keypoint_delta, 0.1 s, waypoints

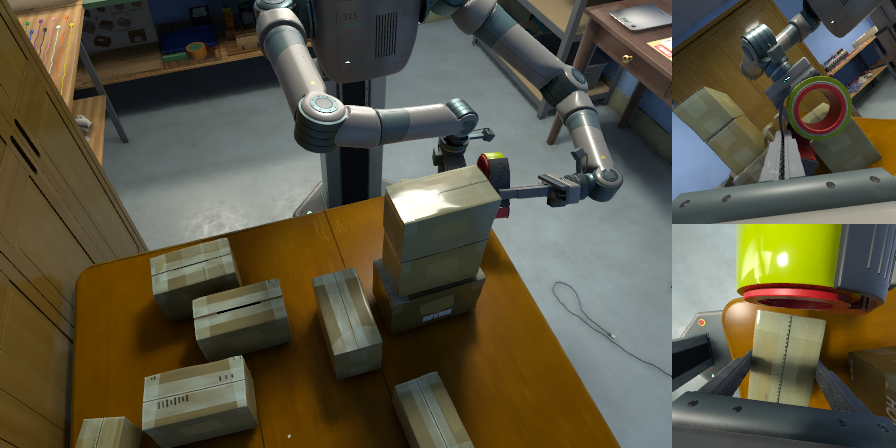R 253 976 909, 0 100 0, 1 0 -100, 104. L 380 906 841, -100 0 -8, -7 52 85, 3. Base. Camera 1085, -3 77 64, 100 4 0

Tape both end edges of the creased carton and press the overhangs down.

R500500500509499495492499504 L540480504501498498499502506 B500500500
